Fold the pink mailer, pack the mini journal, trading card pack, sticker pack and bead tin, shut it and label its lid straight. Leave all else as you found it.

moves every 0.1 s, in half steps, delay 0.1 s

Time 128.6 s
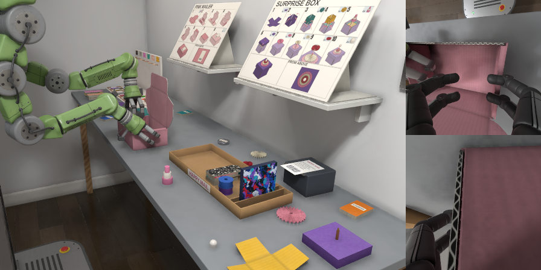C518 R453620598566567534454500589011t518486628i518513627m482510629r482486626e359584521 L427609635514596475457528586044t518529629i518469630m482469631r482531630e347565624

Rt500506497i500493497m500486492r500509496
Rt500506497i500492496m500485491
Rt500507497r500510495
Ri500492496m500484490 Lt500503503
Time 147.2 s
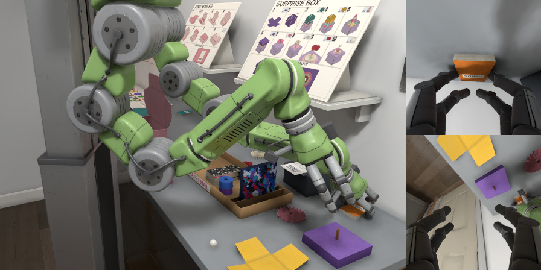C518 R568579409550586496508500600081t519452646i518548647m482548647r482452647e477572425 L616623473558573537446501584049t518532646i518467646m482486643r482514642e517563493

L494450503t500494499i500509499m500491502r500509502
L485428496502506500500t500495499i500508498m500493501r500507501
R496498502500502500500 L468426488504514501500t500496499i500507499m500494501r500506501
L443426475505526505500i500506499r500505501
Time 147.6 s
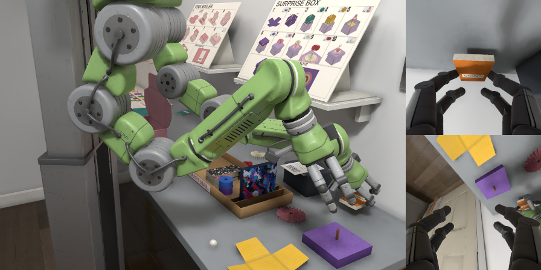C518 R568579409550586496509500600081t519452646i518548647m482548647r482452647e477572425 L614613473559573535449500586050t518532647i518466647m482476645r482524645e515563495

L423428465507538507500t500496500m500497501e442524521
L413432464505546509500t500494499i500509499m500501500r500499500e437528528
L409434467503548512500t500492498i500511498m500504499r500496499
L408434469499550512500t500492498i500512498r500495499
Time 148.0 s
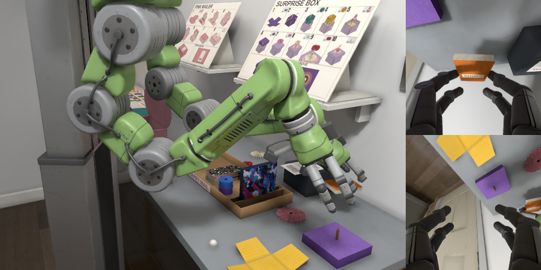C518 R568579409550586495509500600081t519452646i518548647m482548647r482452647e477572425 L598598465563575521474495597050t518532647i518466647m482474646r482526646e503568499

L406436471497554512500t500493499i500511499m500502500r500497500
L406438473495556511500t500494499i500509498r500500501
L406438475493556507500t500495499i500508499m500498501r500503501
L406436475492556503500t500496499i500507499m500497500
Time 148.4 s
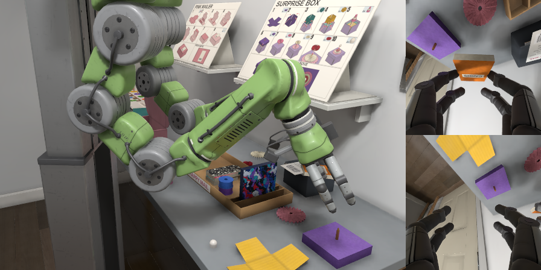C518 R568579410550586495509500600081t519452646i518548647m482548647r482452647e477572425 L579585458560580495513496599050t518532647i518466647m482476646r482523646e491569507

L406434475492556501500i500506499m500496500r500504500
L406432475492556497500
L408434475489554491500t500495499i500507499m500499500r500501500
L408434475488554487500t500492498i500511498m500505499r500495499
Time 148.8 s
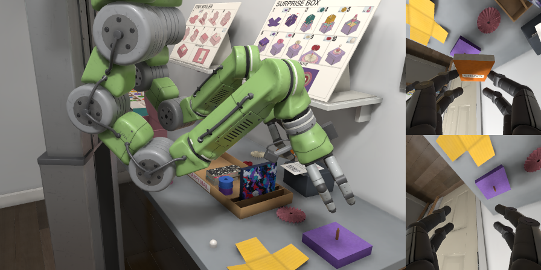C518 R568579410550586495509500600081t519452646i518548647m482548647r482452647e477572425 L560571452554577467550501586051t518533647i518466647m482473646r482527646e483569514

L412438476490550485500t500490498i500515497m500508498r500492498
L444460485495532489500
L477484493t500491499i499513498m500503500r500497500
Lt500493499i499511498m500498501r500502501
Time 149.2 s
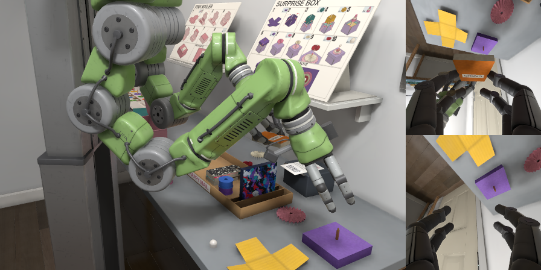C518 R568579410550586495509500600081t519452646i518548647m482548647r482452647e477572425 L546561448549570449572499569049t518532646i518466647m482479644r482520644e476569520

Lt500495499i499509498m500495501r500505501
Li499507499m500495501r500505501
Lt500496499m500495501r500505501
R496498500 Li499506499
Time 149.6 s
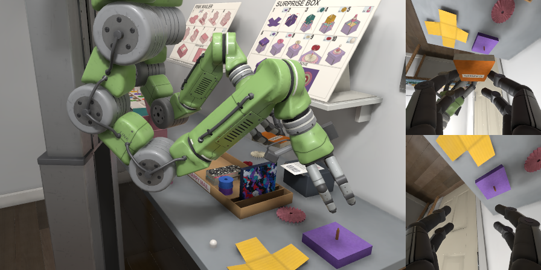C518 R568579410550586495509500600081t519452646i518548647m482548647r482452647e477572425 L546561447549571449572500569050t518533647i518466647m482475645r482524645e476569520

Lt500495499i499508499m500499500r500501500
R496498500 Lt500493499i499510499m500503500r500497500
Lt500491499i499512498m500505499r500495499
Li499512498
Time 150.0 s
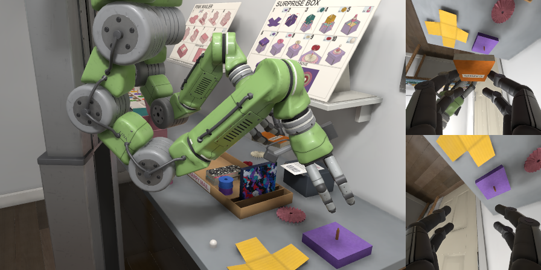C518 R568579410550586495509500600081t519452646i518548647m482548647r482452647e477572425 L546561447549571449572500569050t518533647i518466647m482475646r482525646e476569520

Lt500493498i499511498m500502499r500498499
Lt500495499i499508499m500497501r500503501 B498502503
Li499507499m500496501r500504501 B494506510
Lt500496499i499506499m500495501r500505501 B487513522
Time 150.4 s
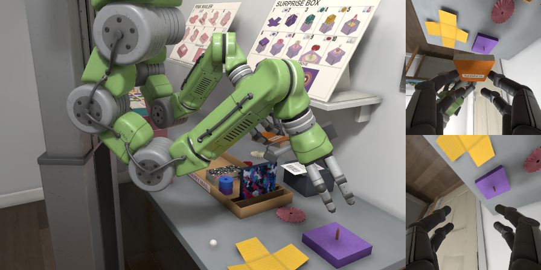C518 R568579410550587496509500600081t519452646i518548647m482548647r482452647e477572425 L546561448549571449572500569050t518532647i518466647m482476645r482523646e476569520

Li499505499 B480520534
Li499505499r500503500 B473526545
Lt500494499i499509499m500502500r500498500 B466531555
Lt500492499i499513498m500506499r500494499 B461536564
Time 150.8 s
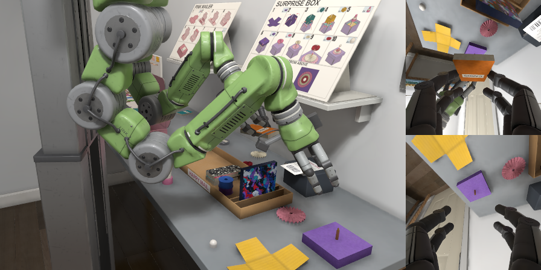C518 R566579432550587501498500600081t519452646i518548647m482548647r482452647e474572435 L540561467554571455564500577051t518532647i518466647m482473646r482527646e464569530

Lt500491498i499515497m500507498r500492498 B456540571
Li499513498m500505499r500495499 B453542575
Lt500493499i499510498m500499500r500501500 B450544579
Lt500494499i499508499m500496501r500504501 B450544581
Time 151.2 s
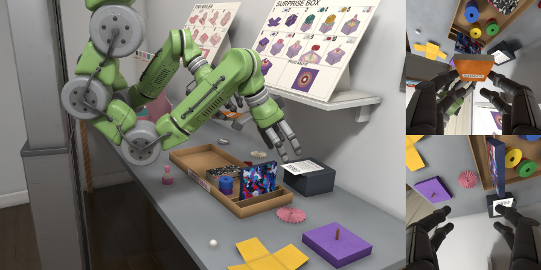C518 R553579474549587511477500597081t519452646i518548647m482548647r482452647e464572457 L521561503562571467547500588049t518532647i518466647m482479644r482521645e435569548

Lt500495499i499507499m500495501r500505501 B450544582
Lt500496499i499506499m500495501r500505501 B451543580
Li499506499 B453542575
Li499506499 B457539569
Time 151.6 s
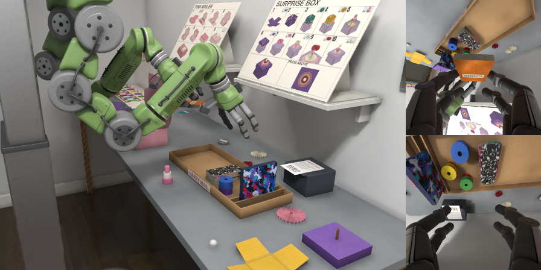C518 R526579521544586523453500588081t519452646i518548647m482548647r482452647e442572484 L487561541569571484523500597050t518533647i518466647m482473646r482526646e389569562

Lt500493499i499510498m500503499r500497499 B462535562
L501500496500500500500t500491499i499513498m500506499r500494499 B468530554
Li499513498m500506499r500493499 B474525544
Li499512497r500496499 B480519533
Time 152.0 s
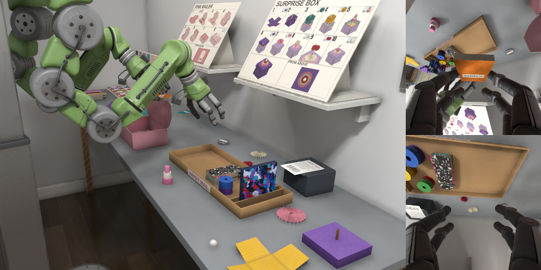C518 R506579544541586530441500580081t519452646i518548647m482548647r482452647e430572494 L464561558571570494508500600050t518532647i518466647m482476645r482523645e367569565

Lt500493498i499510498m500499500r500501500 B487512522
Lt500495499i499508499m500496501r500505501 B494506510
Li499506499m500495501r500506501
Lt500496499i499506499m500495501r500505501
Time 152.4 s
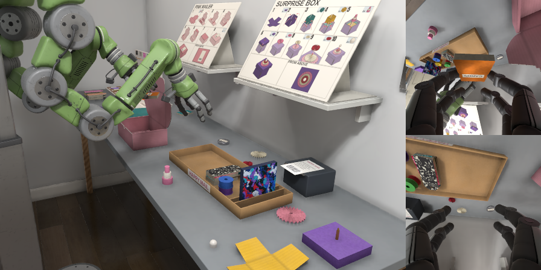C518 R497579552539586532436500577081t519452646i518548647m482548647r482452647e423572498 L455561563571570498503500600050t518532647i518466647m482476645r482524645e355570565

Li499505499
Li499507499m500499500r500501500
Lt500493499i499510498m500503499r500497499
Lt500492499i499513498m500506499r500494499
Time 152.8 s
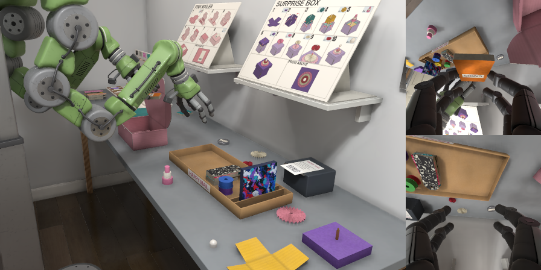C518 R499579552539587532436500577081t519452646i518548647m482548647r482452647e423572498 L456561563571571498503500600051t518533647i518466647m482473646r482527646e355569565

Lt500491499i499513498r500494499
Lt500492498i499512498r500497499
Lt500493498i499509498m500499500r500501500
Lt500495499i499508499m500496501r500504501
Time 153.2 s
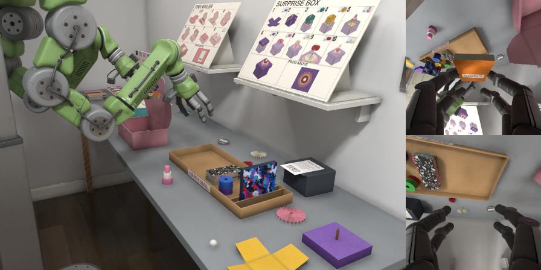C518 R498579552539586532436500577081t519452646i518548647m482548647r482452647e423572498 L456561563571571498503500600050t518532647i518466647m482478645r482521645e355569565

R506508515500502500500 L492508517500496500500i499507499m500495501r500505501
R522528552500506500500 L482528555500488502500t500496500i499506499m500496501r500504501
R536546580500508498500 L474546588499480504500i499506499m500497500
R542554594502510498500 L472554602499478504500t500495499i499507499m500499500
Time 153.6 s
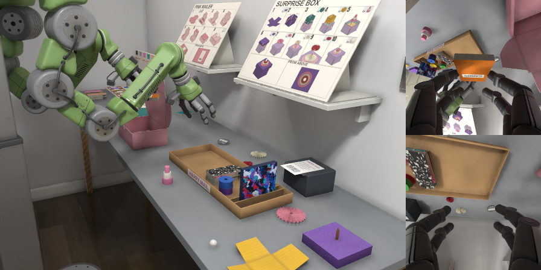C518 R501583558539587531438500579081t519452646i518548647m482548647r482452647e425573501 L454565570570571502497500600050t518533647i518466647m482474646r482526646e353570565

R542554596502510498500 L472554602499478504500i499508499m500501500r500499500
R540552594502510498500 L472554600500476504500i499508499
R539552592502510498500 L472554598500476502500t500494499i499509499m500502500
R539552592504510498500 L471554596500476502500i499509499
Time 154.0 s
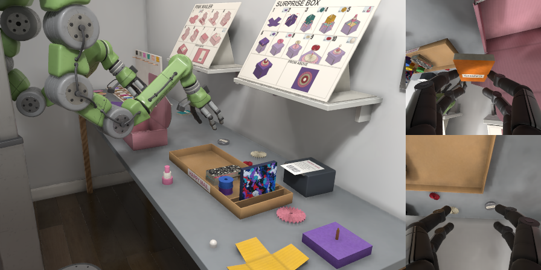C518 R512596580542586527445501584081t519452646i518548647m482548647r482452647e435574514 L448578595567573513479501598050t518533647i518466647m482474646r482526646e345574564

R541552592504510498500 L473556596500476502500i499508499
R541552592504510498500 L475560596502476500500t500495499i499507499m500499500
R542552594502510498500 L477566589502476500500i499507499m500498500r500501500
R542552594501510496500 L478574581504474500500t500496499i499506499r500502500
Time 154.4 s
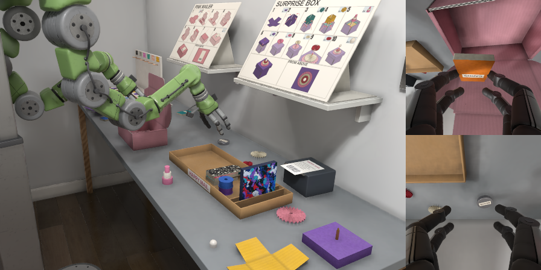C518 R519606597545586525451500587081t519452646i518548647m482548647r482452647e441572523 L443589612564574522465501594050t518533647i518466647m482474646r482526646e344576563

R533540575503508496500 L483582560504478500500i499506499
R515520538 L491588529t500495499i499508499m500501500r500499500
L497592504502496500500t500492499i499510498m500504499r500496499
L497590494t500491499i499512498m500506499r500494499
